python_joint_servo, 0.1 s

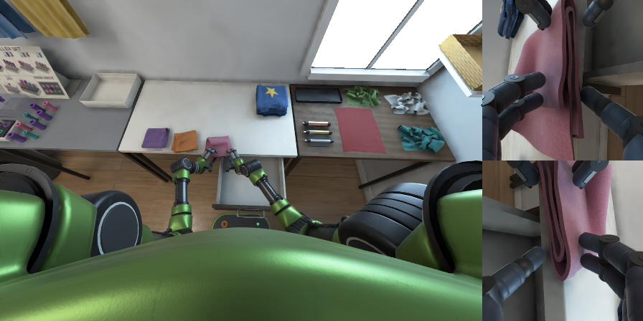R joints -31 -6 88 13 -55 2, 506 67 790, 77 51 -39, 46 -1 89, 33, tips 0 -25 146, 12 24 147, -12 25 147. L joints 11 -11 93 29 -72 -45, 506 157 790, 74 -55 -39, -46 2 -89, 34, tips 0 26 145, 12 -25 147, -12 -26 147. Torso joints 657. Base. Head 0 66. Camera 92 1 1640, 41 0 -91, 0 -100 0
right.servo_j([-0.543, -0.102, 1.538, 0.234, -0.960, 0.029])
right.gripper.move(0.033)
right.move_thumb(0.000, -0.025, 0.146)
right.move_index(0.012, 0.024, 0.147)
right.move_middle(-0.012, 0.025, 0.147)
left.servo_j([0.197, -0.193, 1.627, 0.500, -1.262, -0.794])
left.gripper.move(0.034)
left.move_thumb(0.000, 0.026, 0.145)
left.move_index(0.012, -0.025, 0.147)
left.move_middle(-0.012, -0.026, 0.147)
torso.move(0.657)
base.move(0.000, 0.000, 0.000)
head.move(-0.001, 1.149)

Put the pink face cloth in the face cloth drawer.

right.servo_j([-0.538, -0.103, 1.558, 0.234, -0.980, 0.029])
right.gripper.move(0.023)
right.move_thumb(0.000, -0.020, 0.146)
right.move_index(0.012, 0.018, 0.147)
right.move_middle(-0.012, 0.020, 0.147)
left.servo_j([0.196, -0.189, 1.639, 0.498, -1.276, -0.785])
left.gripper.move(0.026)
left.move_thumb(0.000, 0.022, 0.145)
left.move_index(0.012, -0.020, 0.147)
left.move_middle(-0.012, -0.021, 0.147)
